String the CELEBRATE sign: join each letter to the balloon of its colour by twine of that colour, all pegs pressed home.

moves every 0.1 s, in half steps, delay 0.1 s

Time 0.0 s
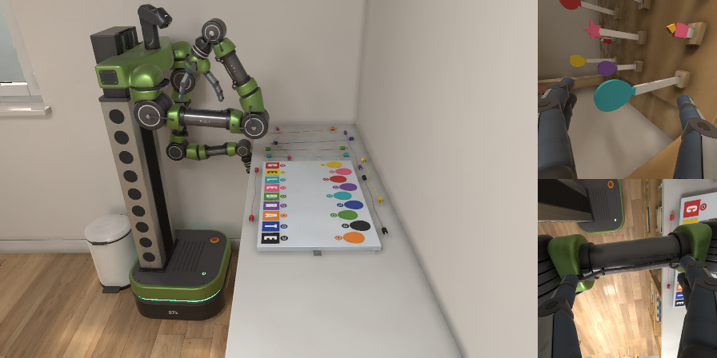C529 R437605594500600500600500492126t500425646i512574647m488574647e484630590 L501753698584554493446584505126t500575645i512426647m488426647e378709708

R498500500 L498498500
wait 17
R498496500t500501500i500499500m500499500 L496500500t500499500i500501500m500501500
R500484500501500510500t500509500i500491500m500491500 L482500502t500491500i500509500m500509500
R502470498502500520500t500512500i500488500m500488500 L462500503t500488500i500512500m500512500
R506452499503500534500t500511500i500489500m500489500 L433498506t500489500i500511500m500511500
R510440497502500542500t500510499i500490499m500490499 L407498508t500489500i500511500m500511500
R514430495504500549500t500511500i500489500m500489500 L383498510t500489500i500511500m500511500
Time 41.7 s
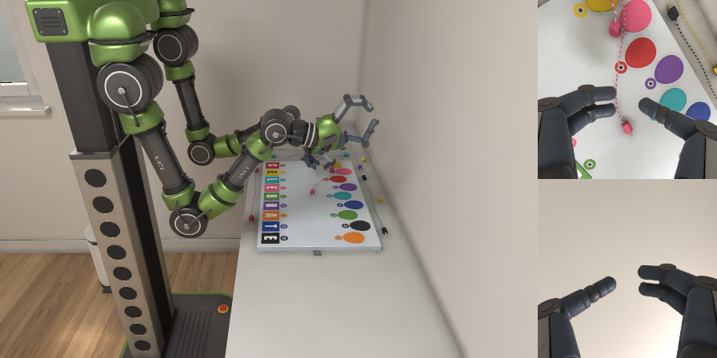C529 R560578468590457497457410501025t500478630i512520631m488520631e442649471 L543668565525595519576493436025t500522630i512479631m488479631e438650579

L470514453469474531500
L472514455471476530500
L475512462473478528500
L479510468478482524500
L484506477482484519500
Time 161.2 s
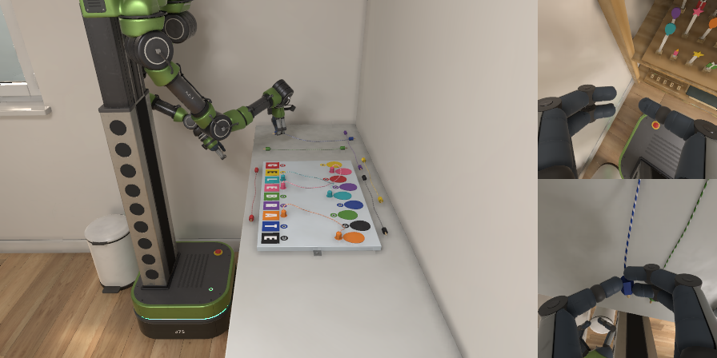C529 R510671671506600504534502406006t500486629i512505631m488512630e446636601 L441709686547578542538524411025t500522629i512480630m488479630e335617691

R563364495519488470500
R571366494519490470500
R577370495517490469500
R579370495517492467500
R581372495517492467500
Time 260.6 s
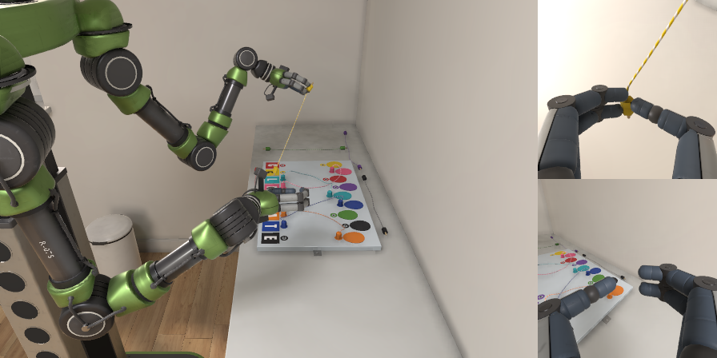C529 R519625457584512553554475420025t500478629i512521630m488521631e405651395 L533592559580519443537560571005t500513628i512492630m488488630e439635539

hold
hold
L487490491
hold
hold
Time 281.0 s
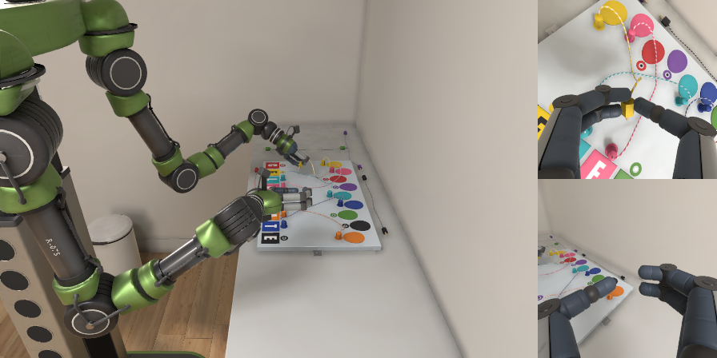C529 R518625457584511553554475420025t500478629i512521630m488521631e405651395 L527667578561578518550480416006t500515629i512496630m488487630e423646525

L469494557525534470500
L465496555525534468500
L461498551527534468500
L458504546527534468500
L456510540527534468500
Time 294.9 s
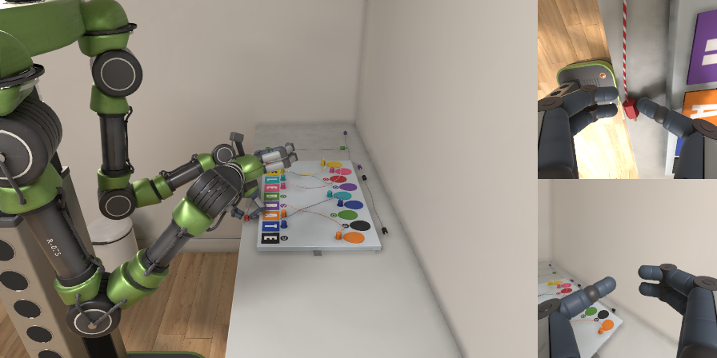C529 R509594454584487553547468418025t500478629i512521630m488521631e406651395 L476690522497600495596501473017t500518629i512483630m488483631e383650496

Lt500496500i500505500m500505500
Lt500496501i500505500m500505500
Lt500501501i500505500m500500499
Li500505500m500500499
Li500505500
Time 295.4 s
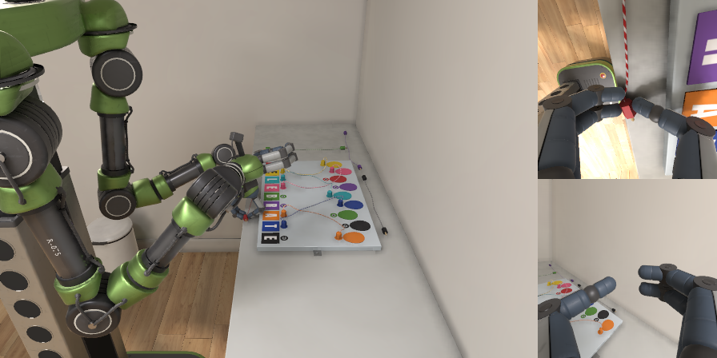C529 R508594454584487553547468418025t500478629i512521630m488521631e406651395 L476690522497600495596501473009t500514630i512490631m488486631e383650496

L498502500t500501500i500505500
Li500505500
Li500506499
Li500506499
Li500501499
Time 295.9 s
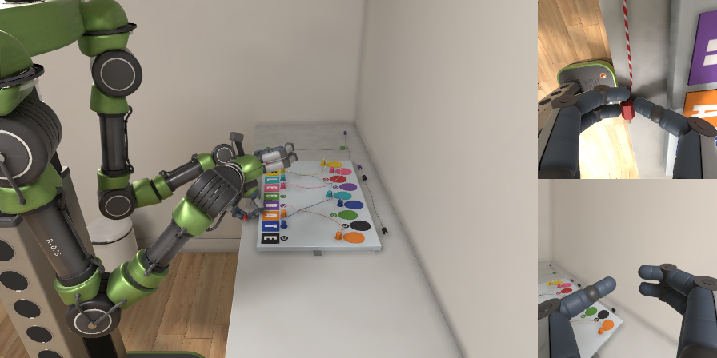C529 R508594454584487553547468418025t500478629i512521630m488521631e406651395 L476690523497600495596501473008t500515629i512495631m488486630e383650496

Lt500497499i500502498m500502499
Li500502498m500503499
L498496500i500503498
L498486500t500497499
L500468504502498498500
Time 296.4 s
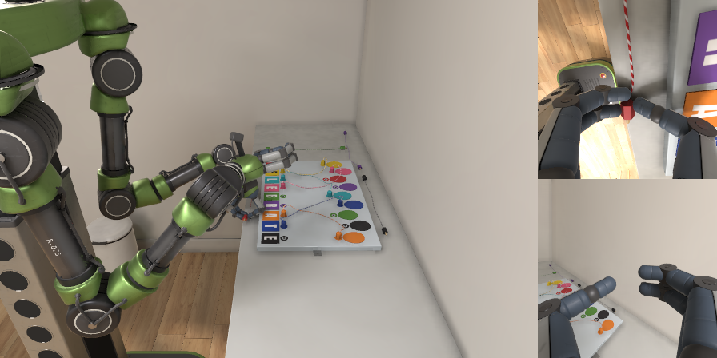C529 R509594454584487553547468418025t500478629i512521630m488521631e406651395 L476690522497600495596501473007t500515629i512495631m488487630e383650496

L503444508504496498500
L508418521508494497500t500497499i500502499m500502499
L513392533512490497500i500502499m500503499
L520378552516486495500i500502499
L526374569518484496500t500498499
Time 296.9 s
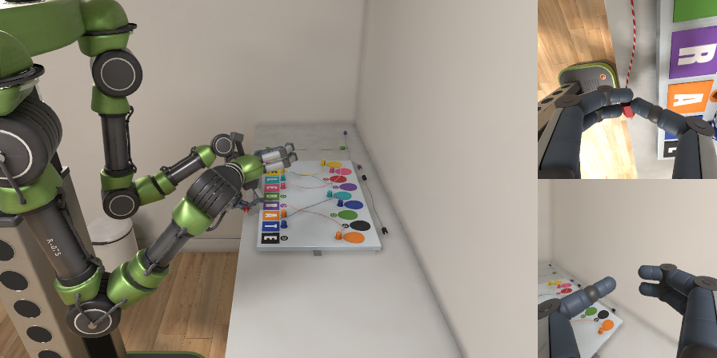C529 R508593454584487553547468418025t500478629i512521630m488521631e406651395 L477676526499600499597501476002t500512628i512498629m488488630e389651498

L531380583520482496500
L534386593521482494500t500498499i500501500m500504498
L535392599521480494500
L535394603523480492500
L537396606523480492500
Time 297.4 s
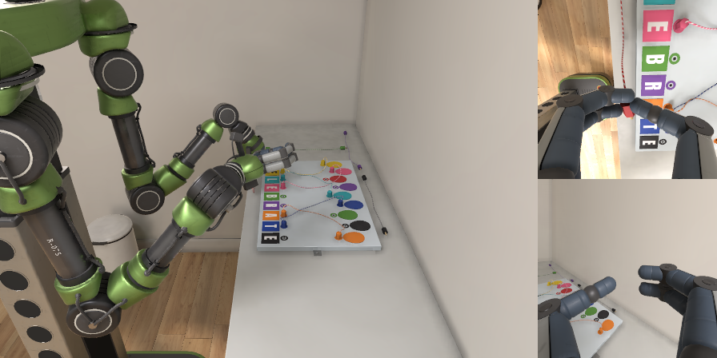C529 R509594454584487553547468418025t500478629i512521630m488521631e406651395 L484654543502599513599499488001t500511628i512499629m488488631e407651507

L537398608525482490500
L537400608525482490500
L535400607525482488500
L535398605525482488500
L535398605525482488500
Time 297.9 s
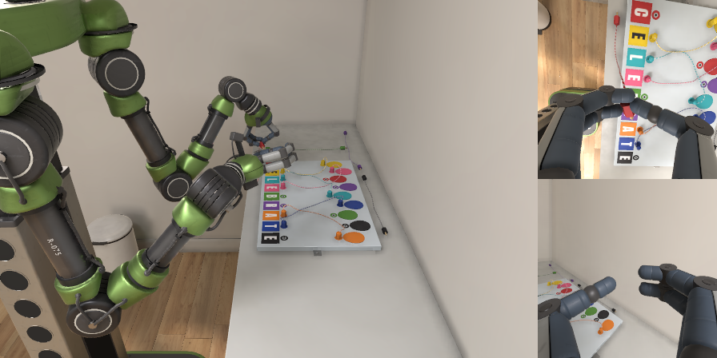C529 R509594454584487553547468418025t500478629i512521630m488521631e406651395 L492634565506596528600494501001t500511628i512500629m488488631e425647520

L537398606525482488500
L539398606525482488500
L541400604525482488500
L543402604525482488500
L547402603525482488500
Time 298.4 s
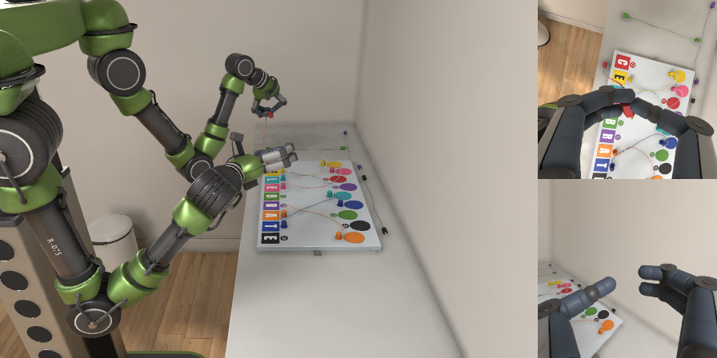C529 R509594454584487553547468418025t500478629i512521630m488521631e406651395 L500615586508589544598485511001t500511628i512500629m488488631e440638532

L553404603525482488500
L559406602525484488500
L563410602525484488500
L566416596523486490500
L566424590523486490500
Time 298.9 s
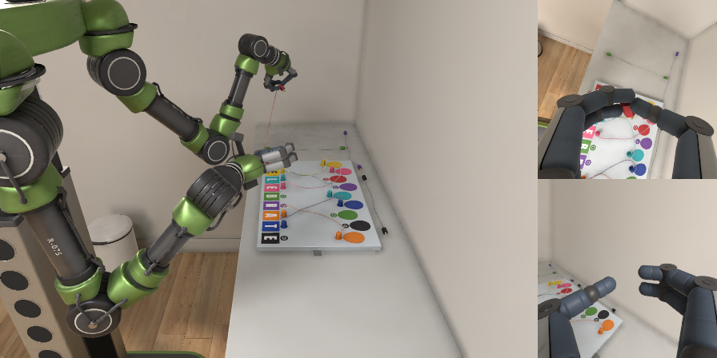C529 R509594454584487553547468418025t500478629i512521630m488521631e406651395 L511597607509581559595476519001t500511628i512500629m488488631e452626542

L561432578521488492500
L555444565519490492500
L540458546
L524474526508496495500
hold
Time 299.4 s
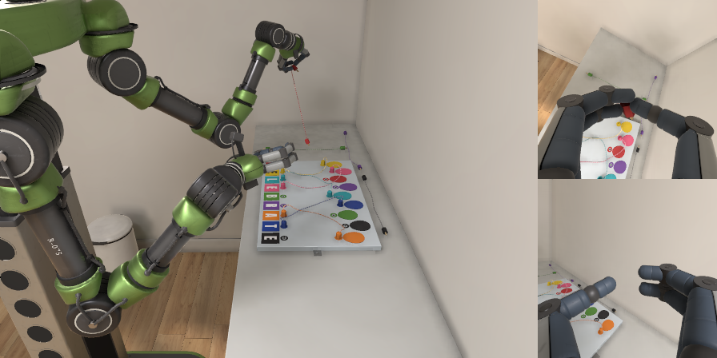C529 R509594454584487553547468418025t500478629i512521630m488521631e406651395 L522586621507573568592469523001t500511628i512500629m488488631e459617547

hold
hold
hold
hold
hold
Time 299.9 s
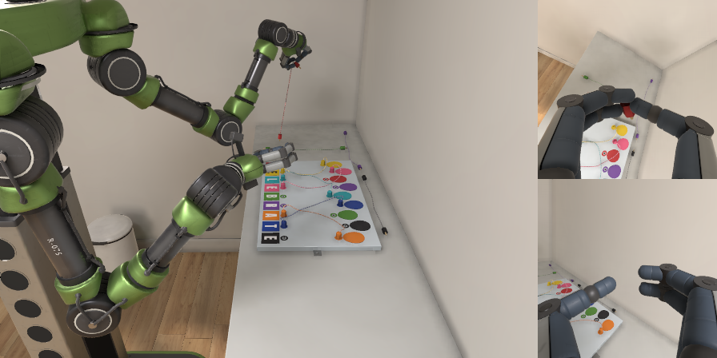C529 R508594454584487553547468418025t500478629i512521630m488521631e406651395 L523585622508572569592468523001t500511628i512500629m488488631e459617547

L496498496
hold
hold
L498498496
hold
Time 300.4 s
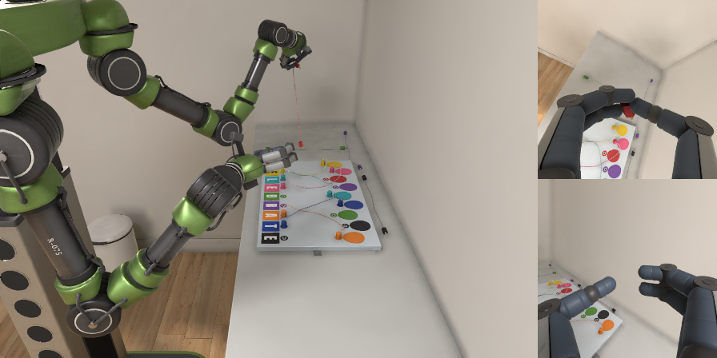C529 R508594454584487553547468418025t500478629i512521630m488521631e406651395 L523585622508572569592468523001t500511628i512500629m488488631e459617547

hold
hold
hold
hold
B501503500
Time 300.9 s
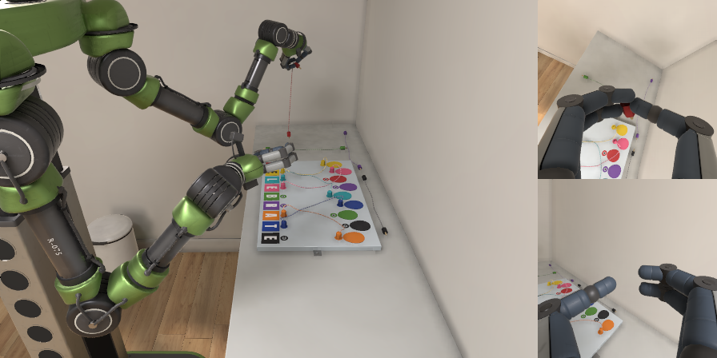C529 R509594454584487553547468418025t500478629i512521630m488521631e406651395 L523585622508572569592468523001t500511628i512500629m488488631e459617547

B503511500
B506522500
B508532500
B511541500
B513549500
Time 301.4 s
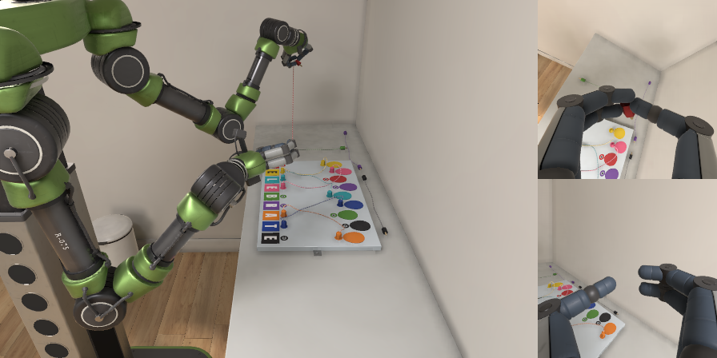C529 R511594463584487553547468418025t500478629i512521630m488521631e409651407 L526584630508572569592468523001t500511628i512500629m488488631e462617559

B514555500
B515559500
B516562500
B517563500
B516561500
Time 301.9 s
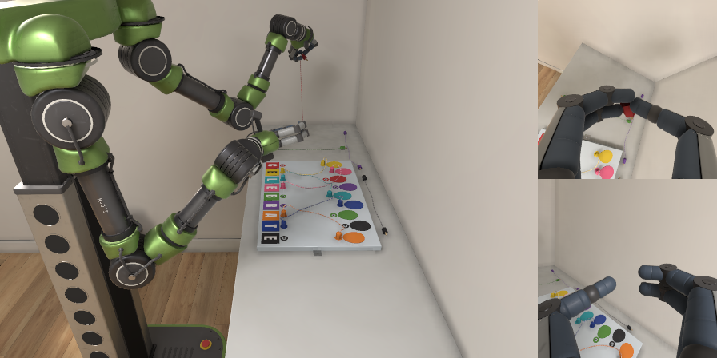C529 R520593493584487553547468418025t500478629i512521630m488521631e418651437 L535585661508572569592468523001t500511628i512500629m488488631e471617589

B515558500
B514554500
B512548499
B510540499
B508531500
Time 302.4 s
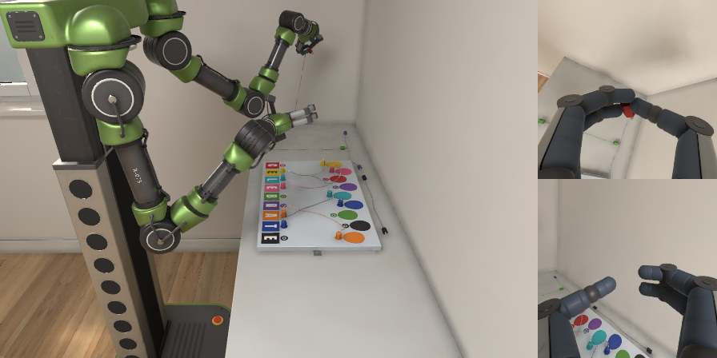C529 R528594521584487553547467418025t500478629i512521630m488521631e425651463 L543585689508572569592468523001t500511628i512500629m488488631e479617615

B506521501
B503510500
hold
hold
hold
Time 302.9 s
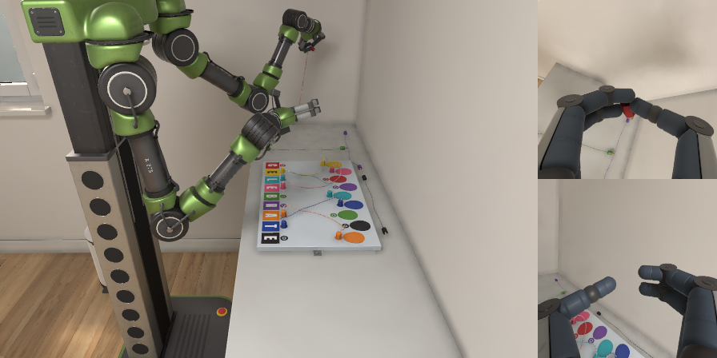C529 R530594528584487553546468418025t500478629i512521630m488521631e427651469 L545585696508572569592468523001t500511628i512500629m488488631e481617621

hold
hold
hold
hold
hold
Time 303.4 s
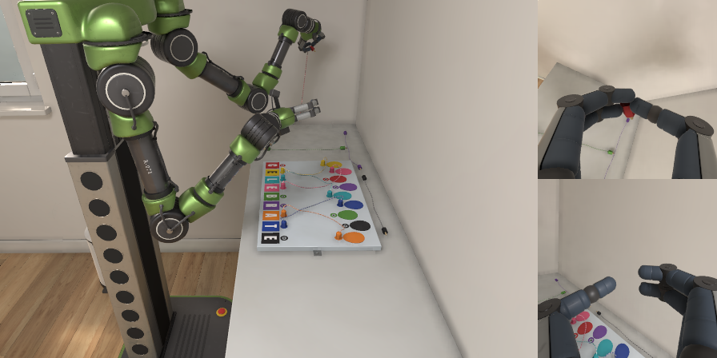C529 R530594529584487553547468418025t500478629i512521630m488521631e427651469 L545585697508572569592468523001t500511628i512500629m488488631e481617621

hold
L496496496
hold
hold
hold
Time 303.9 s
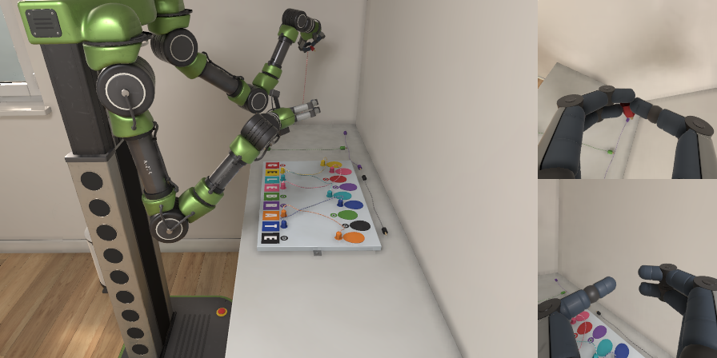C529 R530594528584487553547468418025t500478629i512521630m488521631e427651469 L545585696508572569592468523001t500511628i512500629m488488631e481617621

Lt500499500m500505497
hold
hold
hold
L496526496504502502500
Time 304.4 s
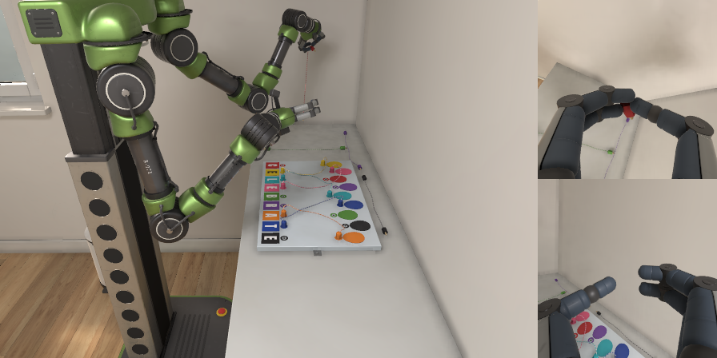C529 R530594528584487553547468418025t500478629i512521630m488521631e427651469 L545585696508572569592468523001t500512628i512500629m488488631e481617621

L495556492508506503500
L490592479514510505500
L481610460519512508500
L472612433523514510500
L460602408525516510500
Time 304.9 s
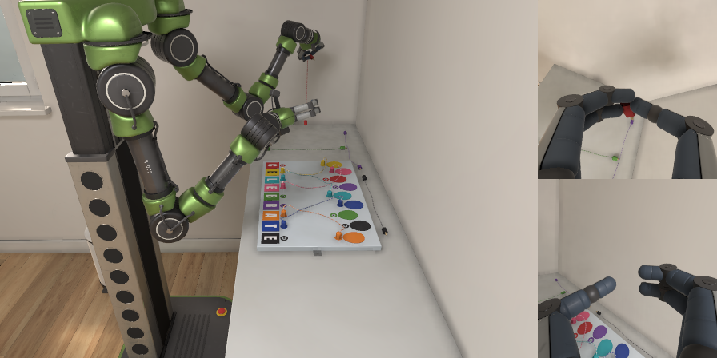C529 R530594528584487553547468418025t500478629i512521630m488521631e427651469 L544598693509567574594469516001t500512628i512500629m488488631e471630612

L454582388523516508500
L447566375523518508500
L445554367521518508500
L444548365521518508500
L446550365521518510500
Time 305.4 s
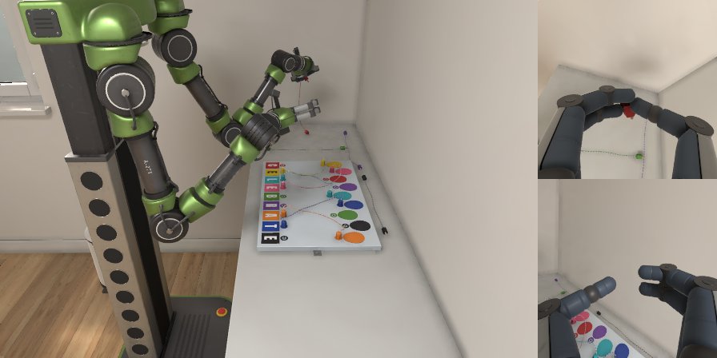C529 R530594528584487553547468418025t500478629i512521630m488521631e427651469 L536613674514556582596473502001t500512628i512500629m488488631e455643596

L445552369519518510500
L447560371519518512500
L447566375517520512500
L448576379517522512500
L450582383517524512500
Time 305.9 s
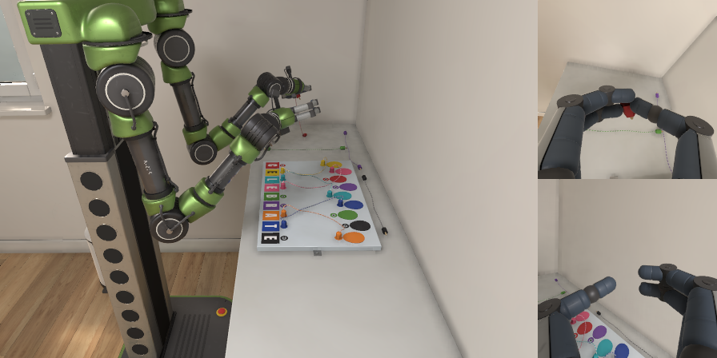C529 R530594528584487553547468418025t500478629i512521630m488521631e427651469 L526625646522545586597481485001t500512628i512500629m488488631e425652578

L454592390515526511500
L455598396515528513500
L458606402513528513500
L460614410513530515500
L463622420513530515500
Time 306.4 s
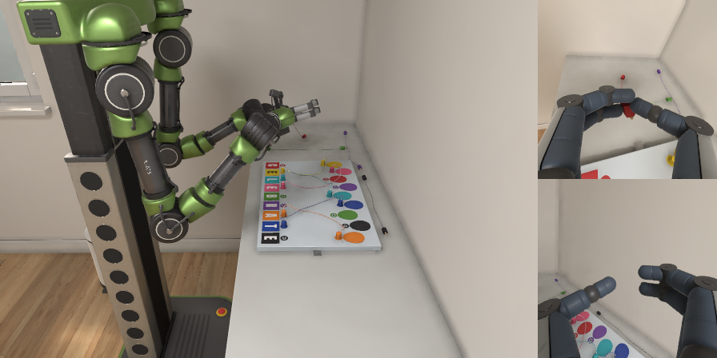C529 R530594528584487553547468418025t500478629i512521630m488521631e428651469 L518641626533539586594491468001t500512628i512500629m488488631e402649575

L468628431513530515500
L475624446513526513500
L480616458511524511500
L485598471509520509500
L488578479505516507500
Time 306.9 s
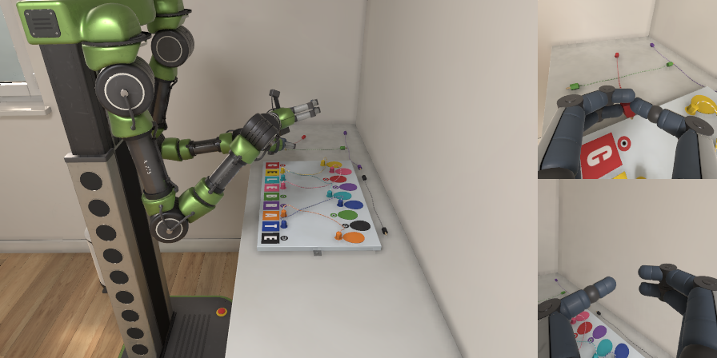C529 R530594528584487553547468418025t500478629i512521630m488521631e428651469 L513667613546535582586504450001t500512628i512500629m488488631e385644579

L491550487504510504500
hold
hold
hold
hold
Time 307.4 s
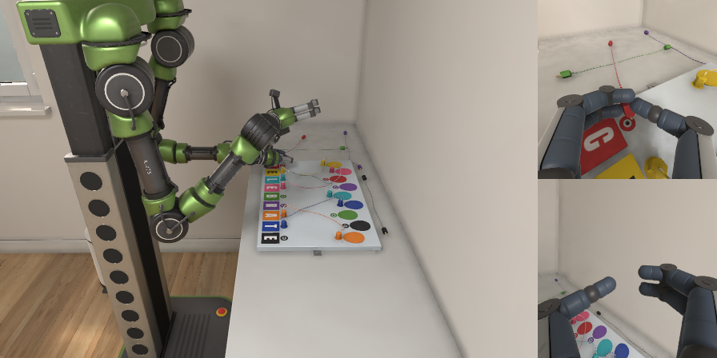C529 R530594528584487553547468418025t500478629i512521630m488521631e428651469 L512675611550534580583507445001t500512628i512500629m488488631e384644579

hold
hold
hold
L500498502
hold
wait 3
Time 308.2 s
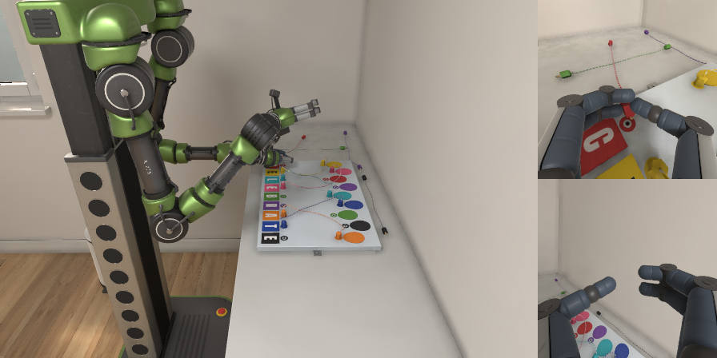C529 R530594528584487553547468418025t500478629i512521630m488521631e428651469 L512675611549534580583507445001t500512628i512500629m488488631e384644578

L498502498507504511500
L496506498512508519500
L496508496518512528500
L499510494519512530500
L500512496514510523500
L500512500
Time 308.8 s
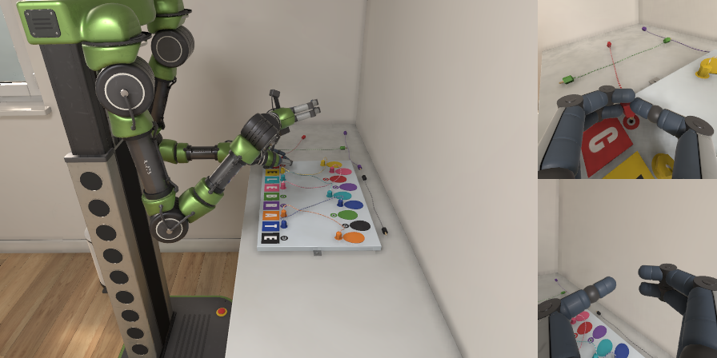C529 R530594528584487553547468418025t500478629i512521630m488521631e428651469 L512676611549534580579521443001t500512628i512500629m488488631e384644578

L500514504
L499514506
hold
Lt500497499i500501500m500504498
hold
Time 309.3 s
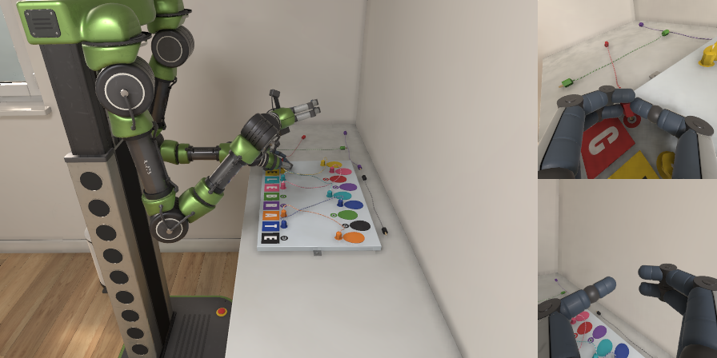C529 R530594528584487553547468418025t500478629i512521630m488521631e428651469 L512679611549534580576528441001t500512628i512500629m488488631e386644578

hold
hold
L496500496
L495502492
L493502489
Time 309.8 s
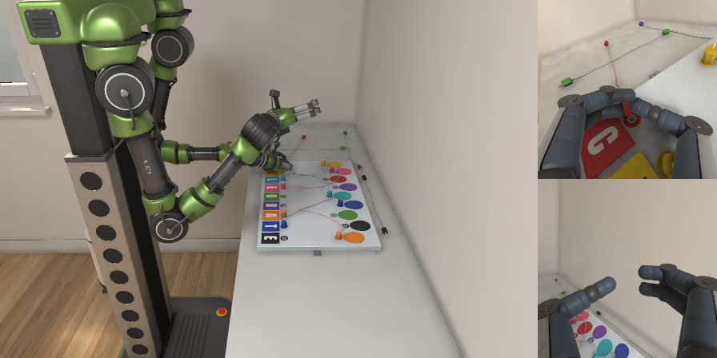C529 R530594528584487553547468418025t500478629i512521630m488521631e428651469 L512679611549534580576528441000t500511628i512500629m488488631e386644578

L491504489
L491504491
L491506493
L492508495
L494510497
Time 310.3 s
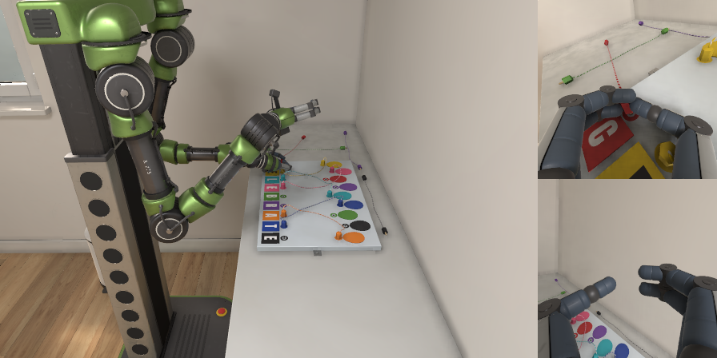C529 R530594528584487553547468418025t500478629i512521630m488521631e428651469 L511680609549534580576528441000t500511628i512501628m488487632e385644579

L494510497
L494510497
L496508500
L496508500
hold
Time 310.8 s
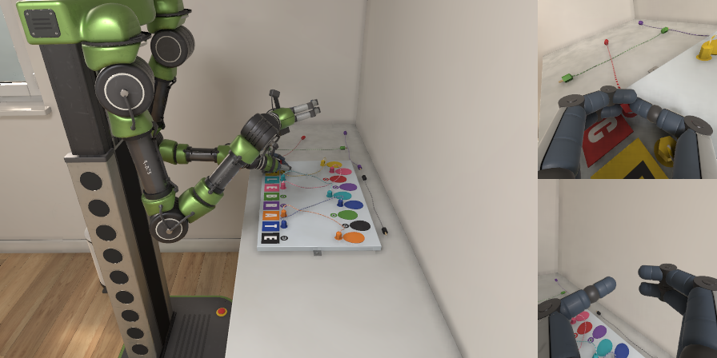C529 R530594528584487553547468418025t500478629i512521630m488521631e428651469 L511680609549534580576528441000t500511629i512501628m488487632e384644580

hold
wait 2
L496504502
L498500502500500500500t500501500i500495502m500503498
L496494500t500506501i500485503m500497498
L498488500498498498500t500510502i500479503m500493499
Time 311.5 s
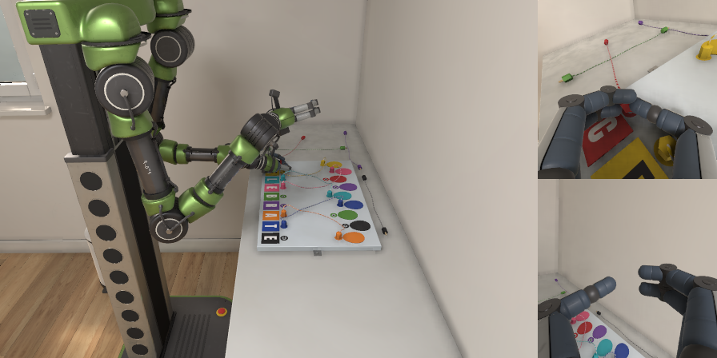C529 R530594528584487553547468418025t500478629i512521630m488521631e428651469 L511680609549534580576528441000t500511628i512501628m488487632e384644580

L502470498486494495500t500509501i500479503m500493499
L512454499473490490500i500483502
L526454496461486489500i500494500
L537468493459484488500i500499500
L533490495469488491500i500502500
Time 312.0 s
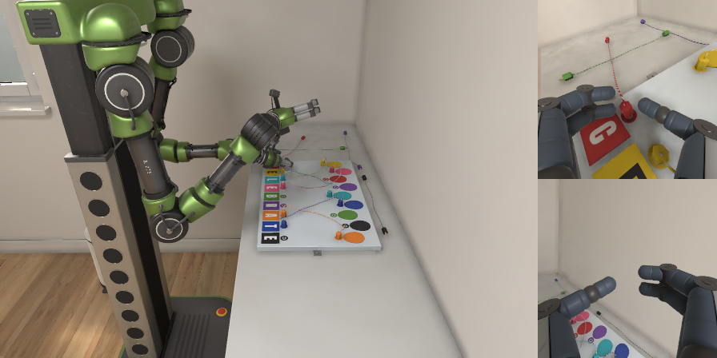C529 R530593528584487553547468418025t500478629i512521630m488521631e428651469 L513675608547543577580516442026t500521629i512477631m488479631e387645579

L520510498i500502500
L506526501
L498532502496500498500
L495530506
L495528508
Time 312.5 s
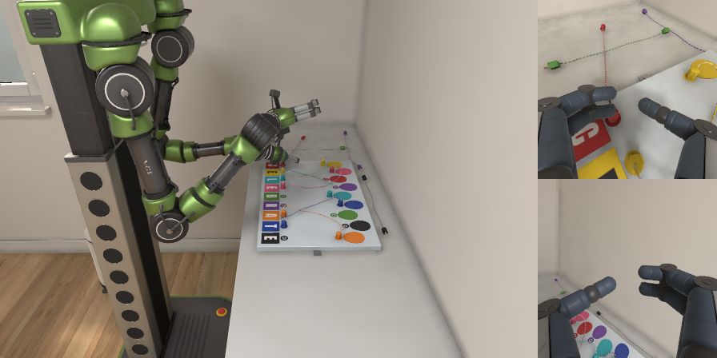C529 R530593528584487553547468418025t500478629i512521630m488521631e428651469 L516676608546549574583507444024t500521629i512479631m488481628e390646578

L493526509m500498503
L491522507m500497504
L492516499m500496505
L494516495m500495506
L499516494m500494507
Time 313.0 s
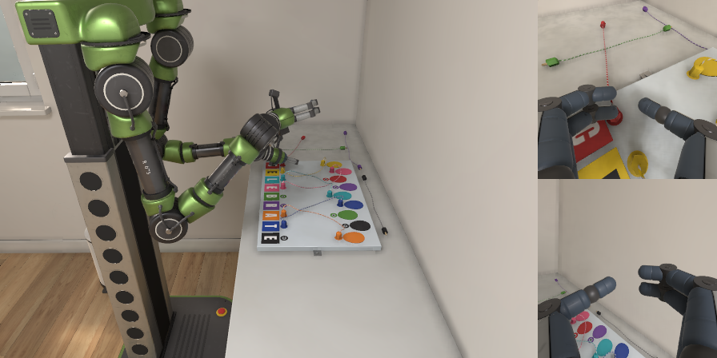C529 R530593528584487553547468418025t500478629i512521630m488521631e428651469 L516677608546550574583507444023t500521629i512479631m488482627e390646578

L502518498
L500518504m500495506
L497518508m500495505
hold
Lm500495506
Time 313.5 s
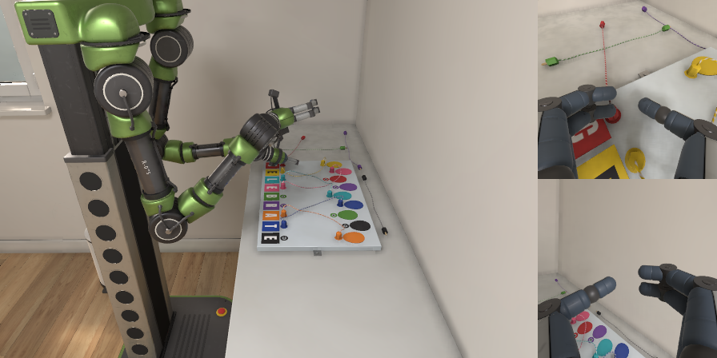C529 R530593527584486553547468418025t500478629i512521630m488521631e428651469 L516677608546550574583507444024t500521629i512479631m488480629e390646578

hold
Lm500494506
hold
Lm500493507
hold
L498508504m500492507
L496498500500500500500m500492507
L493490493
L487484485m500491506
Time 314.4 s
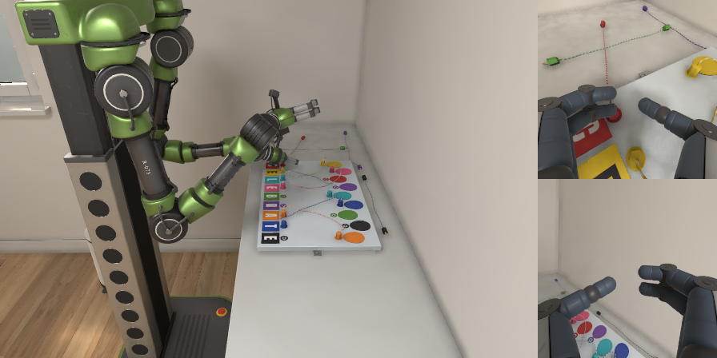C529 R530594528584487553547468418025t500478629i512521630m488521631e428651469 L516677607545550574583507444025t500521629i512479631m488480633e390646578

L480470476
L475456470502500500500m500495502
L478450474509506507500m500503496
L487452485517512516500m500506495
L496458502524520524500m500506495
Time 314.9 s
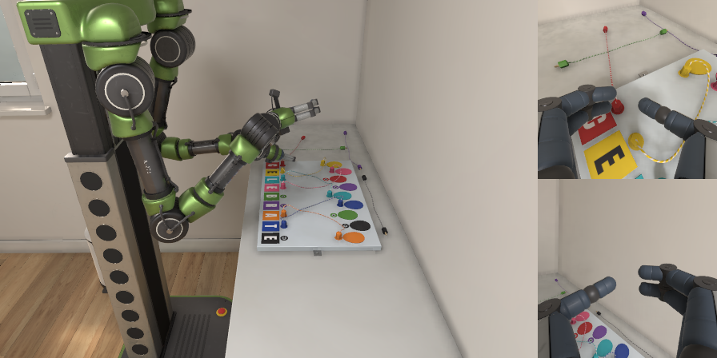C529 R530593528584487553547468418025t500478629i512521630m488521631e428651469 L512670603545549574582510444027t500521629i512479631m488475634e387645581

L501460512528524529500
L504466524529526531500
L507470533531526531500
L510478541531526533500
L512484545531526533500
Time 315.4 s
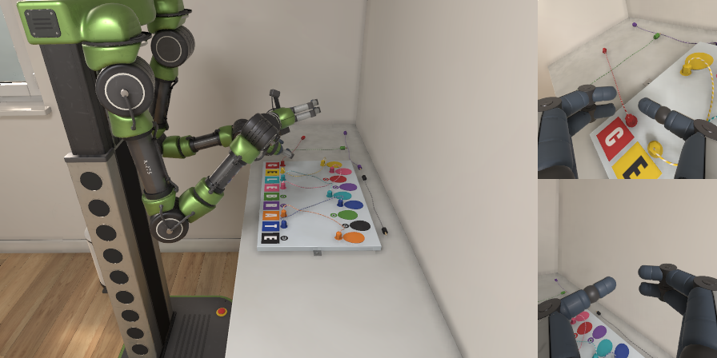C529 R530593528584487553547468418025t500478629i512521630m488521631e428651469 L513663607548544576566539436025t500521629i512479631m488479631e389646578

L514490549531528533500
L514494549529530531500
L514496549529532531500
L514496549527532531500
L512498551527532531500
